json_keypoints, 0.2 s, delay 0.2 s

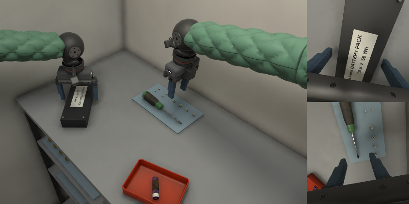R 908 -236 131, 4 5 -100, 78 -62 0, 50. L 919 117 40, 0 0 -100, -17 99 0, 110. Base. Camera 208 -237 698, 74 8 -67, 14 -99 4
{"right": {"points": [903.8, -242.6, 250.5, 880.9, -214.7, 130.8, 936.0, -258.3, 130.7]}, "left": {"points": [918.9, 116.8, 160.4, 907.5, 181.1, 40.6, 929.7, 53.0, 40.3]}, "base": [0.0, 0.0, 0.000]}

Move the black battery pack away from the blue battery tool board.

{"right": {"points": [903.4, -242.7, 251.0, 880.6, -214.7, 131.3, 935.6, -258.3, 131.2]}, "left": {"points": [919.2, 117.1, 224.3, 908.2, 181.5, 104.5, 929.3, 53.2, 104.1]}}
